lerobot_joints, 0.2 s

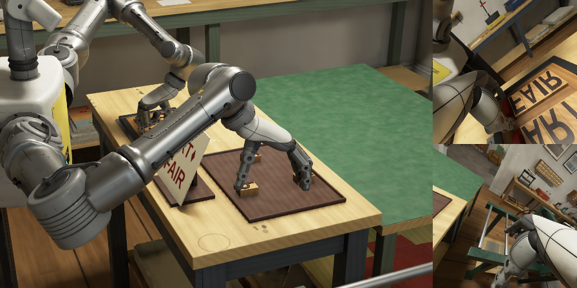R joints 61 92 -30 103 -93 82 -150, 560 -388 267, 0 0 -100, 100 0 0, 104, tips 9 -10 133, 25 112 135, 7 113 135, -11 113 131. L joints 85 95 -92 136 129 -85 -114, 337 368 40, 0 1 -100, 96 28 0, 28, tips 13 -20 134, 16 -82 135, 7 -46 77, -11 -44 69. Torso joints 636. Base. Camera 355 -1580 928, 8 90 -44, 100 -9 0
{"right_j1.pos": 60.7, "right_j2.pos": 91.6, "right_j3.pos": -30.3, "right_j4.pos": 102.9, "right_j5.pos": -92.7, "right_j6.pos": 81.9, "right_j7.pos": -150.4, "right_grip.pos": 100, "right_thumb_x.pos": 8.8, "right_thumb_y.pos": -10.0, "right_thumb_z.pos": 133.1, "right_index_x.pos": 24.9, "right_index_y.pos": 112.2, "right_index_z.pos": 134.9, "right_middle_x.pos": 6.5, "right_middle_y.pos": 112.7, "right_middle_z.pos": 135.3, "right_ring_x.pos": -11.4, "right_ring_y.pos": 113.1, "right_ring_z.pos": 131.3, "left_j1.pos": 85.3, "left_j2.pos": 94.9, "left_j3.pos": -91.9, "left_j4.pos": 135.7, "left_j5.pos": 129.0, "left_j6.pos": -85.3, "left_j7.pos": -114.3, "left_grip.pos": 27, "left_thumb_x.pos": 13.5, "left_thumb_y.pos": -19.6, "left_thumb_z.pos": 134.0, "left_index_x.pos": 16.1, "left_index_y.pos": -81.7, "left_index_z.pos": 135.3, "left_middle_x.pos": 6.5, "left_middle_y.pos": -46.5, "left_middle_z.pos": 77.4, "left_ring_x.pos": -10.7, "left_ring_y.pos": -43.5, "left_ring_z.pos": 69.1, "t1.pos": 636.4, "forward.pos": 0.0, "left.pos": 0.0, "turn_left.pos": 0.0}

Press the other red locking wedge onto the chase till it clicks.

{"right_j1.pos": 60.7, "right_j2.pos": 91.6, "right_j3.pos": -30.3, "right_j4.pos": 102.9, "right_j5.pos": -92.7, "right_j6.pos": 81.8, "right_j7.pos": -150.4, "right_grip.pos": 100, "right_thumb_x.pos": 8.8, "right_thumb_y.pos": -9.9, "right_thumb_z.pos": 133.1, "right_index_x.pos": 24.9, "right_index_y.pos": 112.2, "right_index_z.pos": 134.9, "right_middle_x.pos": 6.5, "right_middle_y.pos": 112.7, "right_middle_z.pos": 135.4, "right_ring_x.pos": -11.4, "right_ring_y.pos": 113.0, "right_ring_z.pos": 131.4, "left_j1.pos": 85.9, "left_j2.pos": 95.3, "left_j3.pos": -91.4, "left_j4.pos": 135.8, "left_j5.pos": 129.9, "left_j6.pos": -86.0, "left_j7.pos": -114.0, "left_grip.pos": 27, "left_thumb_x.pos": 13.6, "left_thumb_y.pos": -19.0, "left_thumb_z.pos": 133.8, "left_index_x.pos": 16.1, "left_index_y.pos": -81.4, "left_index_z.pos": 135.3, "left_middle_x.pos": 6.6, "left_middle_y.pos": -46.6, "left_middle_z.pos": 79.0, "left_ring_x.pos": -10.7, "left_ring_y.pos": -43.8, "left_ring_z.pos": 70.4, "t1.pos": 636.4, "forward.pos": 0.0, "left.pos": -0.1, "turn_left.pos": 0.0}
